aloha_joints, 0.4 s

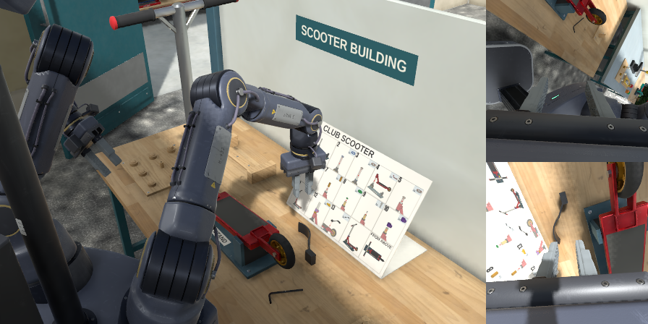R joints -22 62 -49 70 26 60 -65, 595 -235 939, 0 1 -100, -73 68 0, 24. L joints -51 45 -98 122 -123 -96 -68, 328 175 1080, 0 -70 -71, 0 -71 70, 54. Torso joints 580. Base. Camera -408 -601 1723, 74 40 -54, 45 -89 -5
[-0.898, 0.792, -1.707, 2.130, -2.150, -1.677, -1.187, 0.49, -0.389, 1.076, -0.853, 1.215, 0.445, 1.044, -1.138, 0.22, 0.580, 0.000, 0.000, 0.000]

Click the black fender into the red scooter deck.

[-0.900, 0.793, -1.706, 2.130, -2.148, -1.678, -1.184, 0.49, -0.372, 1.098, -0.843, 1.194, 0.451, 1.039, -1.136, 0.22, 0.580, 0.000, 0.001, 0.000]
